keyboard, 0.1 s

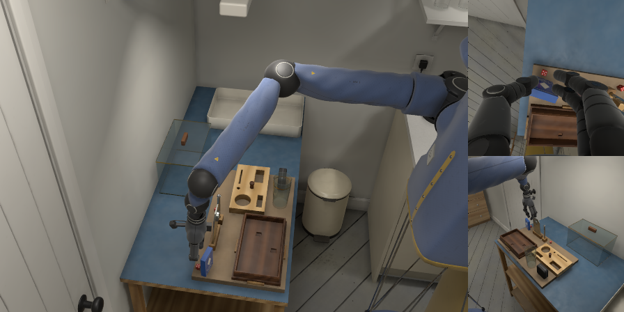R -111 1331 1037, -6 100 7, 4 -7 100, 25, tips 0 -25 177, 15 23 178, -15 23 178. Base. Camera 1463, 1 66 75, 100 -2 0

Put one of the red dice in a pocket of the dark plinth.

> f11
